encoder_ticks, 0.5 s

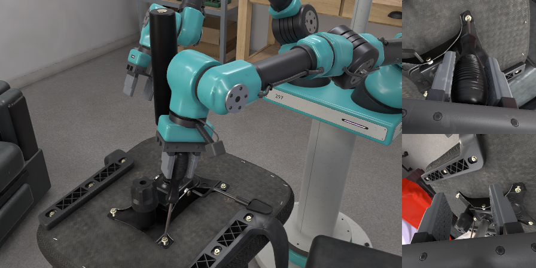R joints -2 34 109 -69 21 -18, 713 -260 973, 48 -1 -88, -86 21 -47, 49. L joints -9 74 20 161 -75 73, 877 53 971, 24 -4 -97, 87 -44 23, 34. Camera 1319 519 1450, -63 -57 -53, -67 74 0
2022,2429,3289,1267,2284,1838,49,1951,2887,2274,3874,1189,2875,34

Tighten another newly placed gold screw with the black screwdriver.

2021,2429,3289,1267,2284,1838,49,1951,2895,2255,3871,1178,3572,0
